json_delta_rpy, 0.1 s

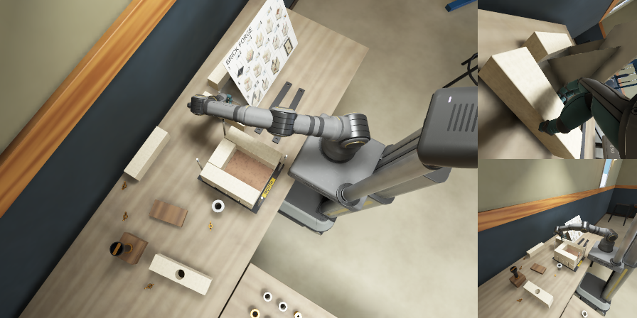R 543 73 68, -23 0 -97, 1 -100 0, 51, tips 14 6 105, 18 70 105, 3 70 105. Base. Camera 208 520 1243, 14 -23 -96, -86 -51 0

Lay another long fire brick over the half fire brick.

{"arm": {"position": {"x": -3.1, "y": 0.1, "z": 22.2}, "rotation": {"roll": 0.0, "pitch": 0.1, "yaw": 3.3}, "grip": 0.45}}
